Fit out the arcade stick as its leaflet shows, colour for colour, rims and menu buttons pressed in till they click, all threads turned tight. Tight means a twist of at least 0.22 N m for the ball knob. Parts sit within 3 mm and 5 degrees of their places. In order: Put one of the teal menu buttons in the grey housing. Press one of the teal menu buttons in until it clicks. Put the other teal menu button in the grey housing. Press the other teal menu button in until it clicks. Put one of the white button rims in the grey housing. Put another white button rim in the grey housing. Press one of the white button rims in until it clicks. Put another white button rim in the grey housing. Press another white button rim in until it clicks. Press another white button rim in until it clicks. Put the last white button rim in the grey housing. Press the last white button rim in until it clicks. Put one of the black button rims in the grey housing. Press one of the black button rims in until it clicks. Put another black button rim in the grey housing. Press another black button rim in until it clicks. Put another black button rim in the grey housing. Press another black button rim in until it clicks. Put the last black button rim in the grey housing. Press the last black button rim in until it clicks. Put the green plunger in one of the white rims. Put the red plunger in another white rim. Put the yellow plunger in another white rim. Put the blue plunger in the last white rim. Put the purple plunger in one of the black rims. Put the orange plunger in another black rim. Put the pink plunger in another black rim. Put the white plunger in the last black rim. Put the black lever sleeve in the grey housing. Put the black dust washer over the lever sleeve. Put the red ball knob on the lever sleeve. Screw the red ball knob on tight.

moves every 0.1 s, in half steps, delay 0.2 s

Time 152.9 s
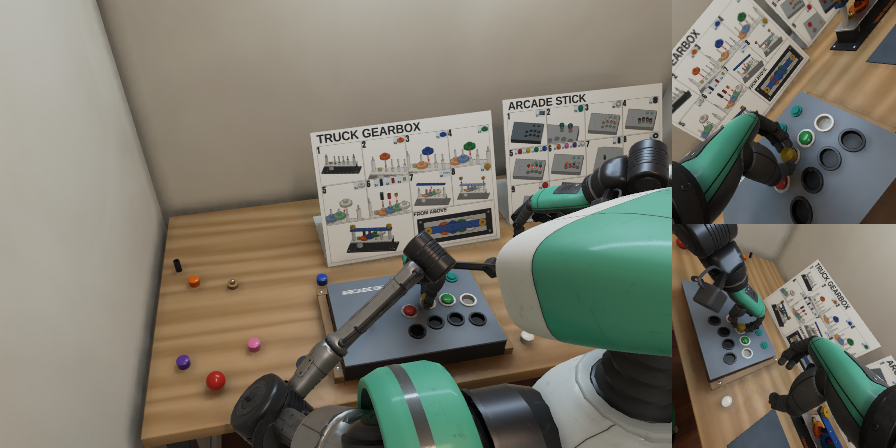C539 R588648413500600500427500568045t515517624i524576626m506577625r490540566l479539560e682621367 L542680415500600500483500401017t514470624i524438625m506437625r490457556l478459551e475669346

hold
Lt501491498
R498500502
Li499504499
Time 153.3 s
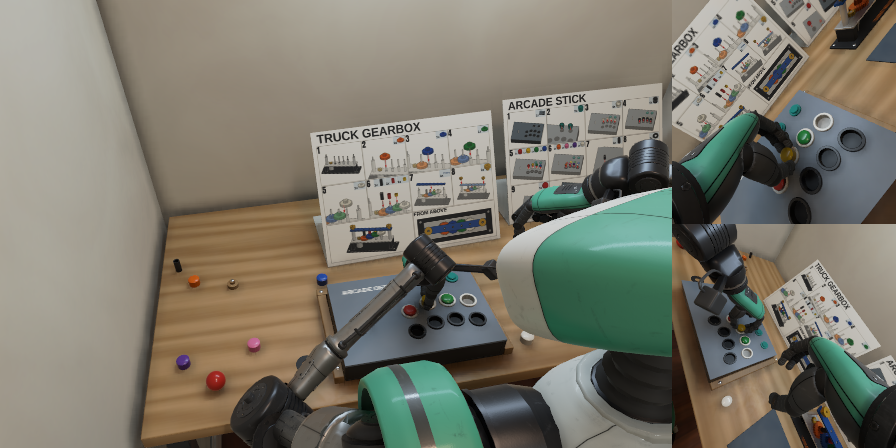C539 R588648413500600500427500568045t515517624i524576626m506577625r490540566l479539560e682621367 L542681415500600500483500401017t514470624i524438625m506437625r490457556l478459551e475669346

hold
Lt500492498
Lt500494498i500503499m500503499
L500502500t500498500i500501500m500501500
Lt500501500i500499500m500499500
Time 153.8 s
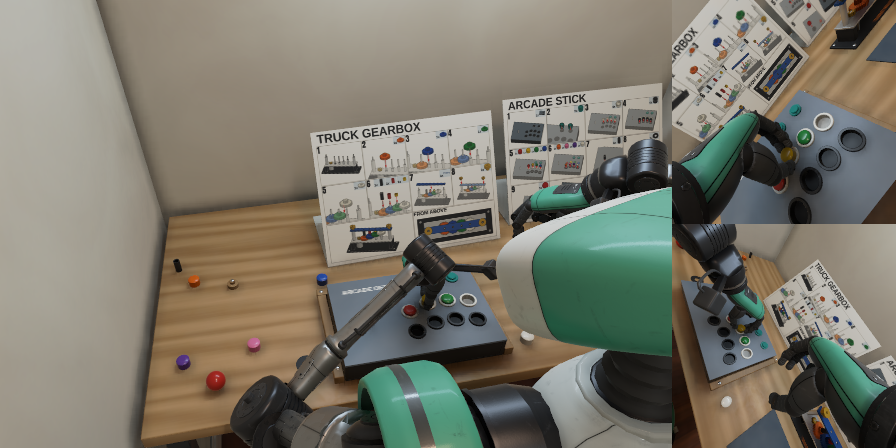C539 R587648414500600500427500568045t515517624i524576626m506577625r490540566l479539560e682621367 L542681415500600500483500401017t514470624i524438625m506437625r490457556l478459551e475669346

Lt500501500i500498500m500498500
Lt500501500i500498500m500497500
Lt500502500i500497500m500496501
L500498500t500505500i500494500m500493501r500501501l500501501
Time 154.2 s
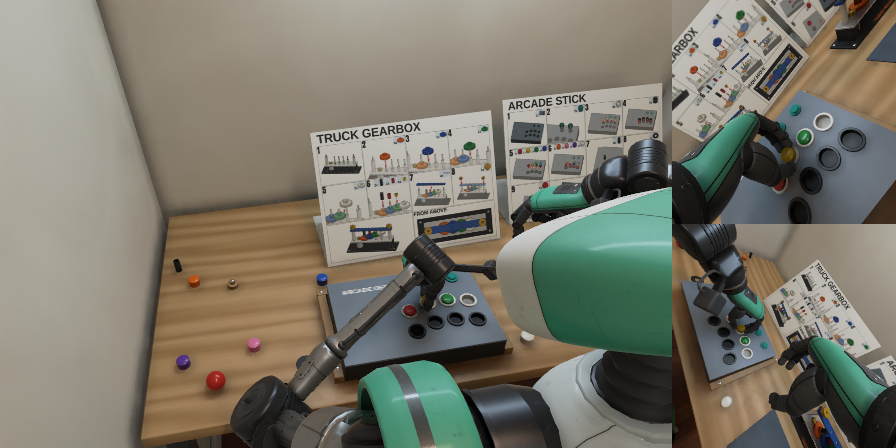C539 R587648414500600500427500568045t515517624i524576626m506577625r490540566l479539560e682621367 L542681415500600500483500401020t514472624i524436625m506437625r490457556l478459551e475669346

L496484501500502500500t501509500i500491500m500487501r500503503
L487468506500504500500m501486501r500502506l500501504
L461464521500510500500m501495500r500501504l501501504
L433472538500514500500r500500503l501501506
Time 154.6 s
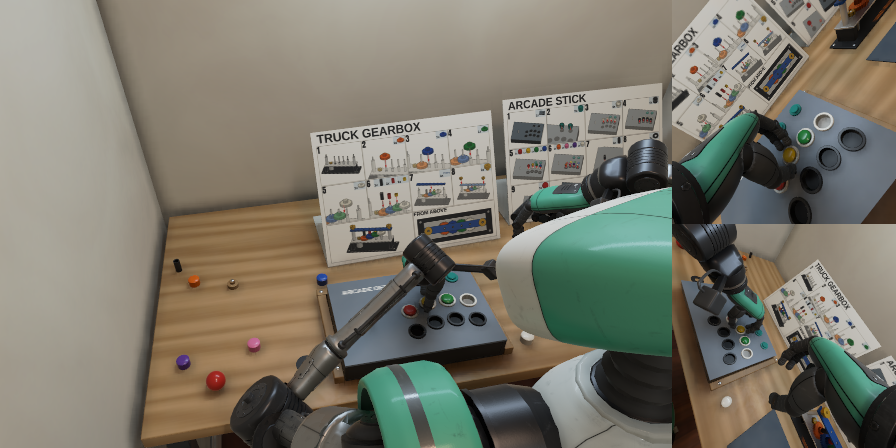C539 R587648414500600500427500568045t515517624i524576626m506577625r490540566l479539560e682621367 L541678416500600500482500402038t515479625i524427625m506425626r490460559l478460552e474668347

L411486547500516500500m500503500r500500502
L405496550500516500500r500500502l500500504
L403502552500516500500r500500502l500500502
L403502552500516500500r500500502
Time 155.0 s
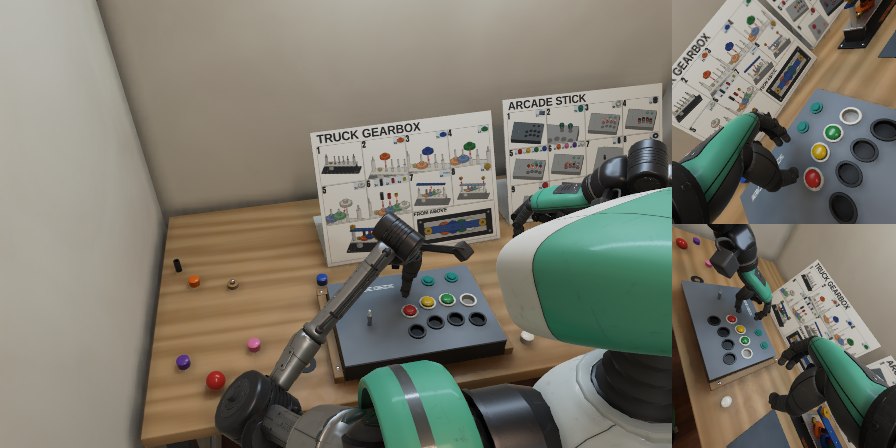C539 R587648414500600500427500568045t515517624i524576626m506577625r490540566l479539560e682621367 L527674423500600500472500404040t515481624i524426625m506425626r490460563l479461558e467663344

L403506552500516500500r500500502
L403512552502518500500r500500502
L405522550502520500500
L414532545502520500500
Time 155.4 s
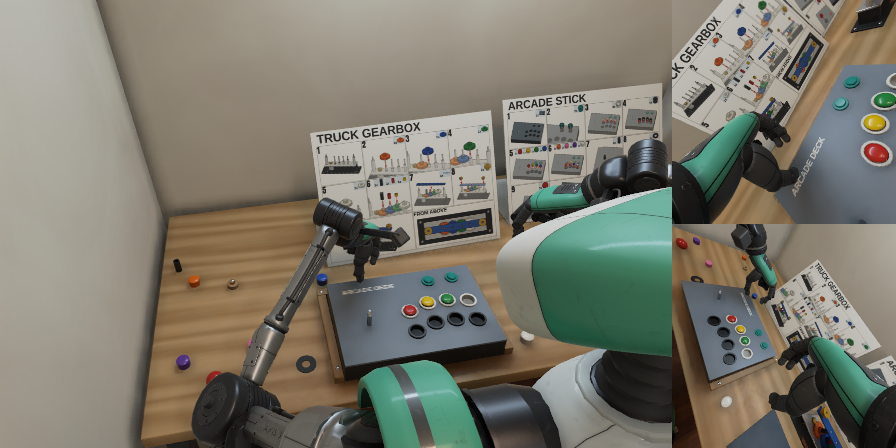C539 R587648414500600500427500568045t515517624i524576626m506577625r490540566l479539560e682621367 L507675434500600499461499408040t515481624i524426625m506426626r490460565l478461559e462659343

L435542534502514500500
L461546521500508500500
L483540510
L494526501
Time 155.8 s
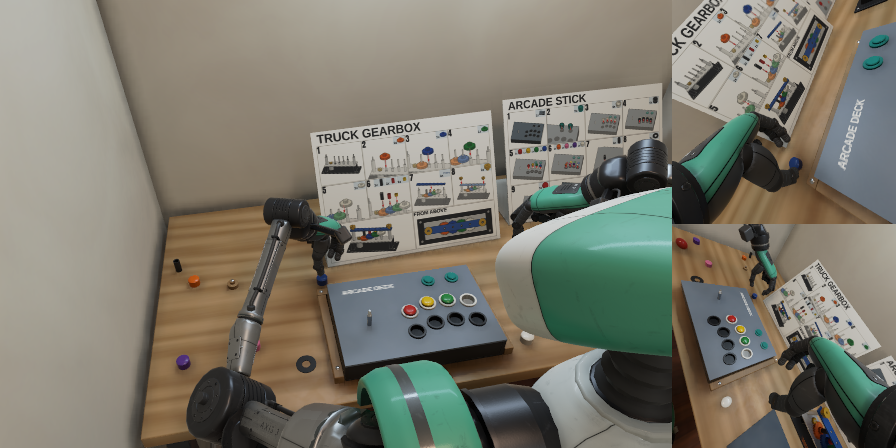C539 R587648414500600500427500568045t515517624i524576626m506577625r490540566l479539560e682621367 L491682442500600500450500413040t515481624i524426625m506426626r490460566l478461559e462659344

L500512498
L500504498
hold
hold
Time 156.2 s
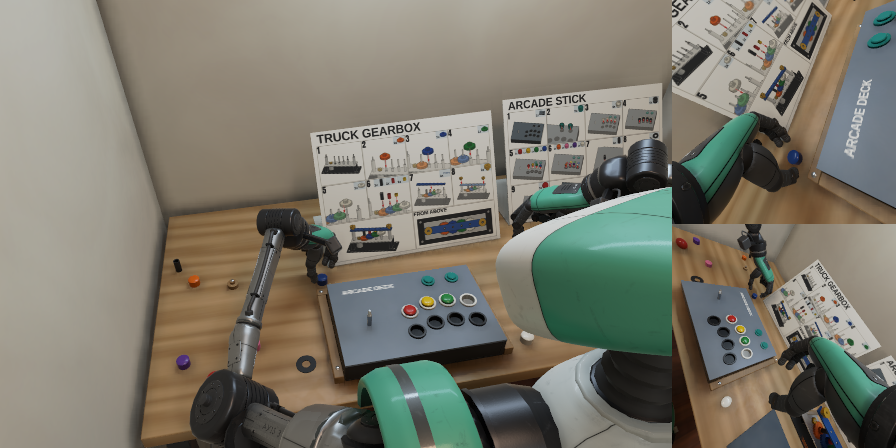C539 R587648414500600500427500568045t515517624i524576626m506577625r490540566l479539560e682621367 L489687443500600500450500414040t515481624i524426625m506426626r490460566l478461559e463659343

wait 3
L500510500
L498522502
L498528502
L500524500
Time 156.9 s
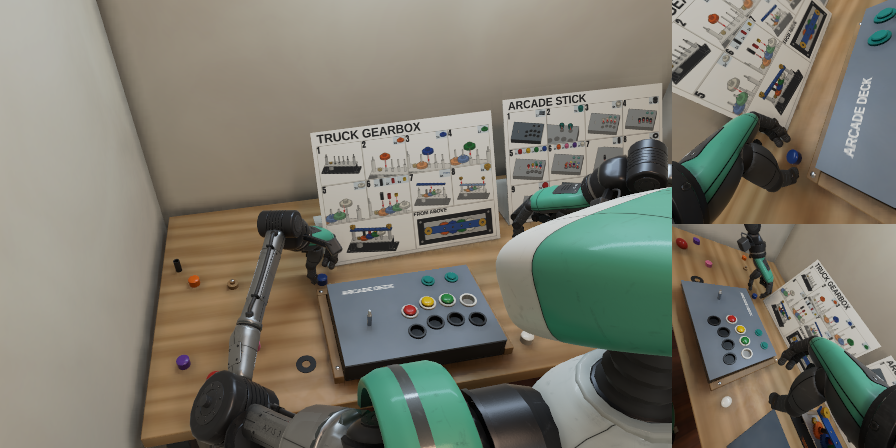C539 R587648414500600500427500568045t515517624i524576626m506577625r490540566l479539560e682621367 L489690443500600500450499414040t515481624i524426625m506426626r490460566l478461559e463660343

L502518498
L500514500
L500508500
hold
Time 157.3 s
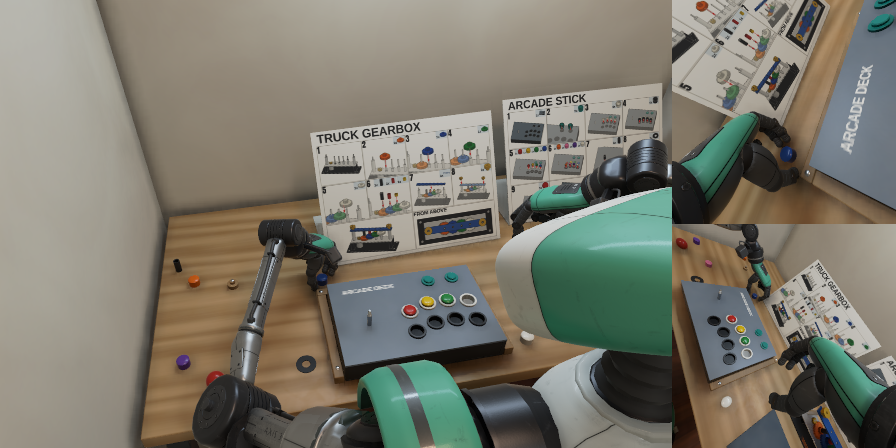C539 R587648414500600500427500568045t515517624i524576626m506577625r490540566l479539560e682621367 L489694443500600500450500414040t515481624i524426625m506426625r490460566l478461559e464661342

hold
L500496498500500500500t500497500i500503500m500503500
L500490498t500491500i500508500m500508500
L500488498t500488500i500512500m500512500
Lt500488500i500512500m500512500
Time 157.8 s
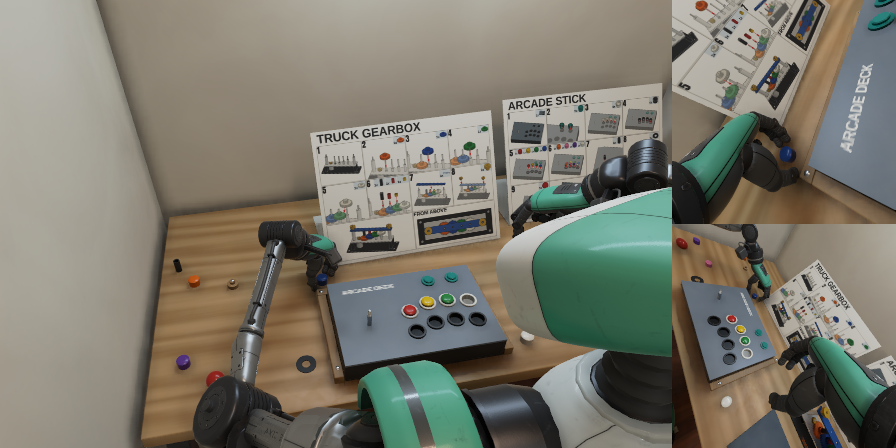C539 R587648414500600500427500568045t515517624i524576626m506577625r490540566l479539560e682621367 L489693443500600500450500414037t515480624i524428625m506428625r490460566l478461559e463661342

L500498500t500498500i500501500m500501500
Lt500494498i499502499m500502498r500500499l500500499
Lt501489496i499504498m500504497r500500497l501500497
Lt501488496i499506498m500506497
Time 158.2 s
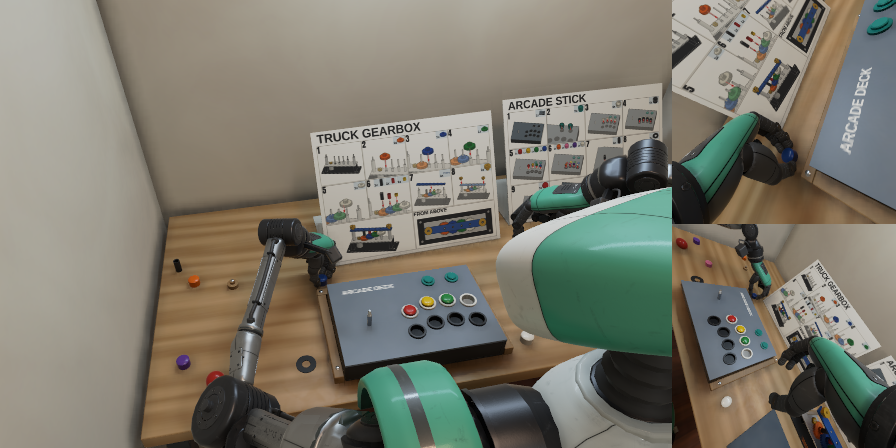C539 R587648414500600500427500568045t515517624i524576626m506577625r490540566l479539560e682621367 L489692443500600500450500414020t515471625i524436625m506436625r490460566l478461559e463661342

L500498500t501489497i499507498m500507498r500500497
L500492500r500500497l501500498
L502472498l500500498
L506450497m499506498r500500497l500500498
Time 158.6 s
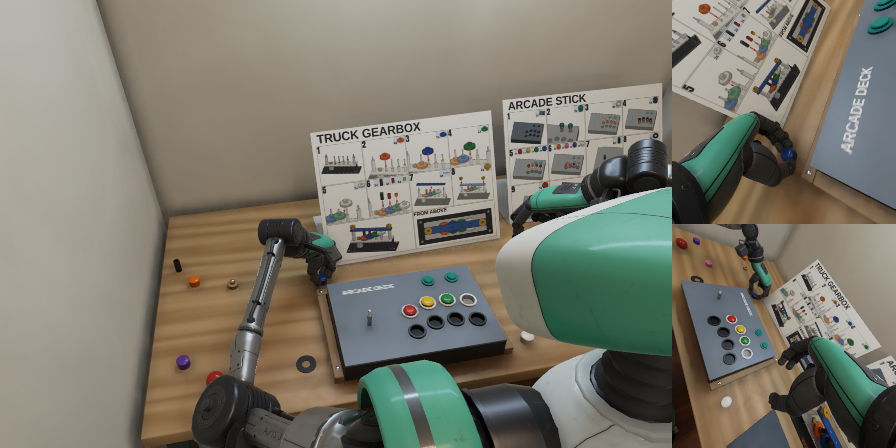C539 R587648414500600500427500568045t515517624i524576626m506577625r490540566l479539560e682621367 L489692443500600500450500414017t515469624i524438625m507437625r490460562l479461556e463661342

L519428492i499505499r500500497l500500498
L538416487500498500500
L563424478500494500500m500505498r500499498l500499498
L582440470500492500500
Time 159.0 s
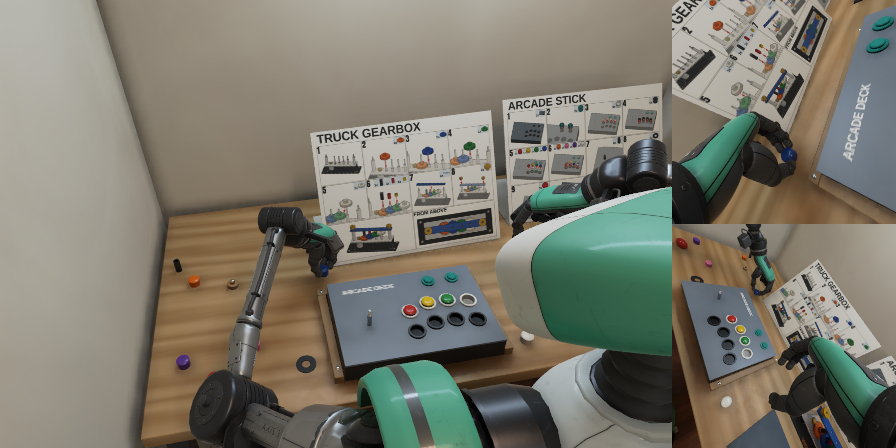C539 R587648414500600500427500568045t515517624i524576626m506577625r490540566l479539560e682621367 L492681442500600500450500414017t515469624i524438625m506437625r490460559l479461554e462658344

L595462464500492500500
L600474462500492498500i499506498r499499499l500499499
L604486463498494498500
L604494463498494500500
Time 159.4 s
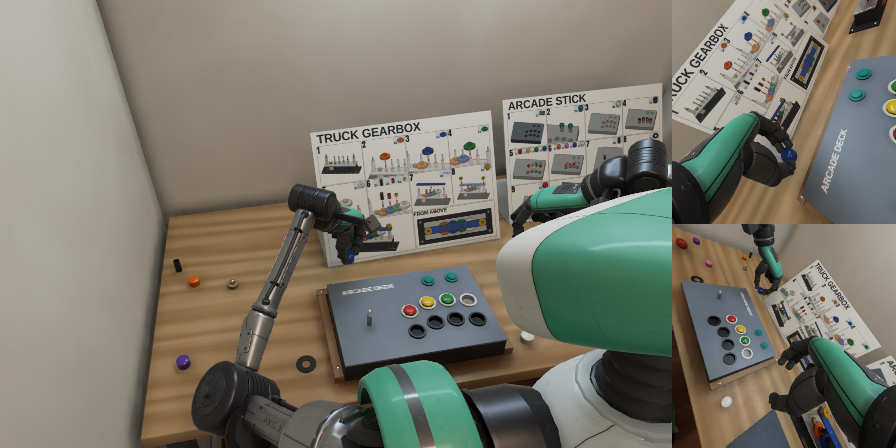C539 R587648414500600500427500568045t515517624i524576626m506577625r490540566l479539560e682621367 L509670436500600501455501411017t515469624i524438625m506437625r490459558l479460552e465659346

L604498461500494500500r500499499l500499499
L604502461500494500500
L604502461500494500500
L604502461500494500500e547508530
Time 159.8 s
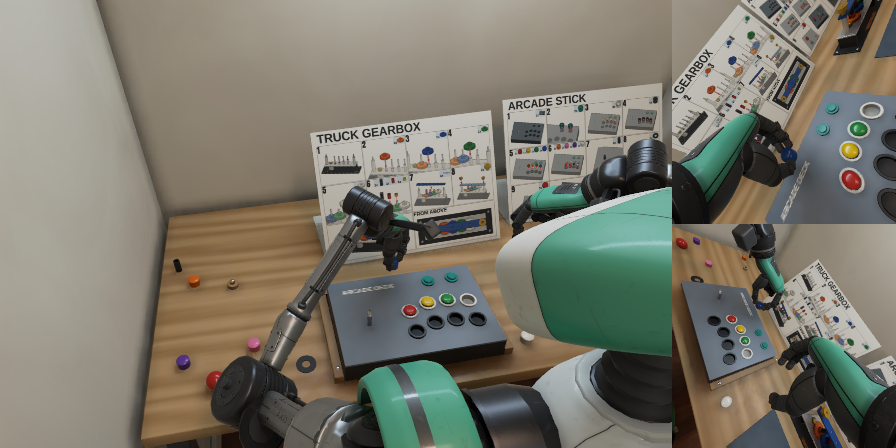C539 R587648414500600500427500568045t515517624i524576626m506577625r490540566l479539560e682621367 L533669427500600500460500409017t515470624i524438625m506437625r490458556l478458551e472662351

L602508461500494500500e549508530
L598514462500494500500
L576524471
L553530481500496498500
